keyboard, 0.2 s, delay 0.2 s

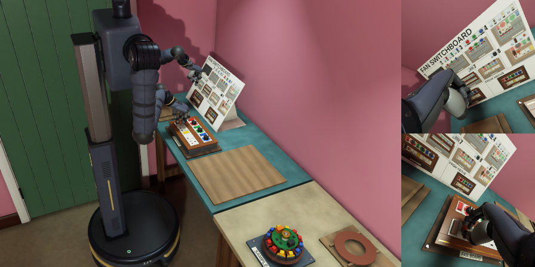R -74 975 1516, 0 100 -1, 97 0 25, 7, tips 15 35 124, 24 58 126, 5 56 125, -10 43 56, -22 42 51. L 0 866 1734, 0 100 0, -86 0 -51, 0, tips 21 -44 80, 18 -46 124, 6 -44 75, -10 -40 66, -22 -39 60. Base. Camera 1853, 2 57 82, 100 -3 0

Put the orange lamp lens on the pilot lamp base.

R> x7
